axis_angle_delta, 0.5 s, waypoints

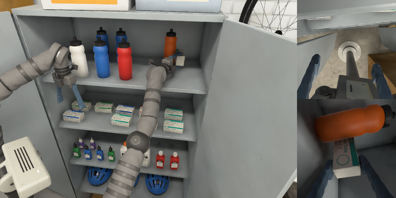R 883 -267 379, 99 -17 0, 0 -4 100, 59. L 425 143 248, 0 0 -100, 0 -100 0, 124. Camera -138 -512 772, 78 33 -54, 39 -92 1

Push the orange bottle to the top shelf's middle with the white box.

right position: -1.5 9.4 0.5; rotation: -0.01 0.00 1.00 29.2; gripper: 5.6
left position: 0.0 0.0 0.0
